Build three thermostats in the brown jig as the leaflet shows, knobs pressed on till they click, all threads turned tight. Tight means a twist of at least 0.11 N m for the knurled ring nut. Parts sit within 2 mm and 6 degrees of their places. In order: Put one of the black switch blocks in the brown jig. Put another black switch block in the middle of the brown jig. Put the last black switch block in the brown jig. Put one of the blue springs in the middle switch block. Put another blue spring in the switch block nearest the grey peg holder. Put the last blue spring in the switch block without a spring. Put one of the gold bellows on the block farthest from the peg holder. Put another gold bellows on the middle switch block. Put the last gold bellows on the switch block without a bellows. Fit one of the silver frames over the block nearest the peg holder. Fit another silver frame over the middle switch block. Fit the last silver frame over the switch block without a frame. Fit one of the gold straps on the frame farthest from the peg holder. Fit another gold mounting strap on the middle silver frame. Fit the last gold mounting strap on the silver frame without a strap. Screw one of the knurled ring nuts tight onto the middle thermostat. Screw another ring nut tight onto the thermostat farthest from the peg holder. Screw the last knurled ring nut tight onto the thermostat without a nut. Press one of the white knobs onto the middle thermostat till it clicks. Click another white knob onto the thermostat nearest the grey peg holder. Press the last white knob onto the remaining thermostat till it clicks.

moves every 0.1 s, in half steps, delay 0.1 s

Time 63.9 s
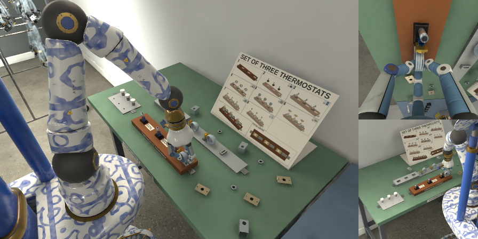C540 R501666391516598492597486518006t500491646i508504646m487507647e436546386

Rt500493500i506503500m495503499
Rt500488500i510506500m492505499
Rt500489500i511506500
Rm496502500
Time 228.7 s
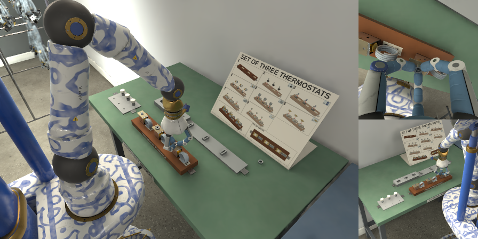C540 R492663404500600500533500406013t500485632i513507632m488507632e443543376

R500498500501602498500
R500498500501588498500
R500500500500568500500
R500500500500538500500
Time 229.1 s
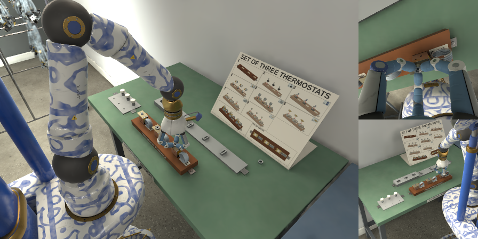C540 R492663404500600500465500406013t500485632i513507632m488507632e441543377

hold
hold
hold
R500500500500498500500t500503498i495498497m504497497
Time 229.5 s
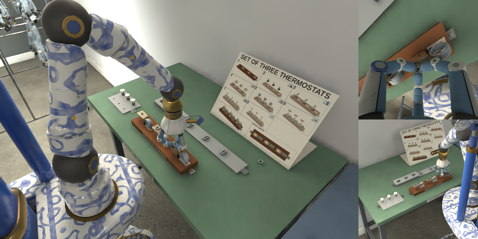C540 R492663404501600500455500411013t500485632i513507632m488507632e441543377

R500500500500496500500t500501499i498499499m501499499
R500498500500494500500t500499500i501500500m499500500
R500498500500490500500t500499500i501501500m499501500
R500498500500470500500t500498500i502501500m499501500
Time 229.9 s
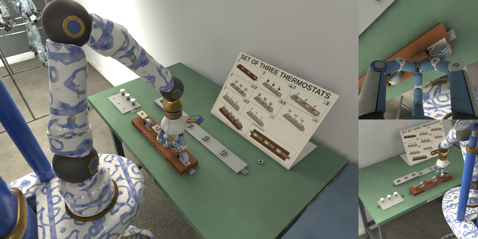C540 R492663404501600500458500409016t500484632i514507632m486507633e441543377

R500498500499446502500t500498500i502501500m498501500
R500496500499422502500t500498500
R500496500500404500500i502501500m498501500
R500498500500396500500t500499500i501501500
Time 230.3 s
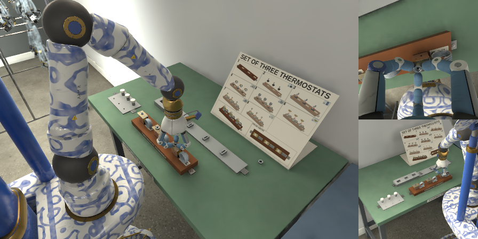C540 R492662404500600500503500400020t500482632i516508632m484509633e443543375

R500500500500396500500m499501500
R500500500500396500500
R500498497500396500500
R501498498499396502500
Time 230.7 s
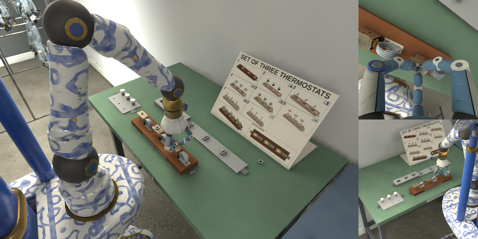C540 R492662404500600500573500432022t500481632i516509632m483509633e444542373

R500500500499396502500
R500500500500398500500
R500500500500396500500
R500500500500396500500
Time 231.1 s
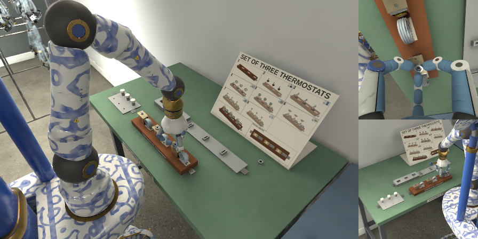C540 R492662404500600500600500503022t500481632i516509632m483510633e445542372

R500500500500396500500e500500500
R500500500500394500500
R499500502500396500500
R500500500500396500500
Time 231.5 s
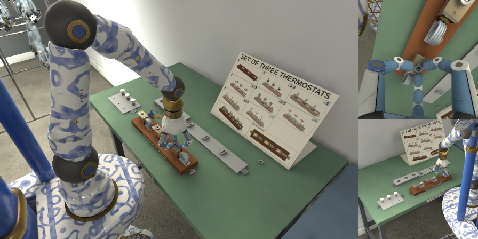C540 R492662404500600500568500573022t500481632i516509632m483510633e446542371

R500498500500396500500
R500498500500396500500
R500500500498396499500
R500500500498396499500
